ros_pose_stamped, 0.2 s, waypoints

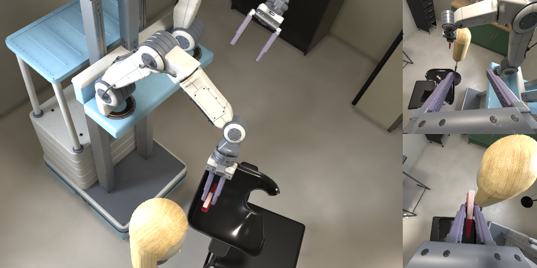R 761 -262 1254, 16 -48 -86, -96 -28 -2, 20. L 578 89 1501, 2 -78 -62, -90 -29 34, 80. Camera 971 -756 2377, -28 48 -83, 76 64 12
right_pose: {position: {x: 0.7608, y: -0.2623, z: 1.2544}, orientation: {x: 0.772, y: -0.579, z: 0.215, w: 0.151}}
right_gripper: {position: 0.0205}
left_pose: {position: {x: 0.5775, y: 0.0894, z: 1.5013}, orientation: {x: 0.767, y: -0.472, z: 0.235, w: 0.365}}
left_gripper: {position: 0.0800}

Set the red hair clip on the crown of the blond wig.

right_pose: {position: {x: 0.7426, y: -0.2991, z: 1.3172}, orientation: {x: 0.769, y: -0.581, z: 0.214, w: 0.156}}
right_gripper: {position: 0.0000}
left_pose: {position: {x: 0.5774, y: 0.0894, z: 1.5014}, orientation: {x: 0.767, y: -0.472, z: 0.235, w: 0.365}}
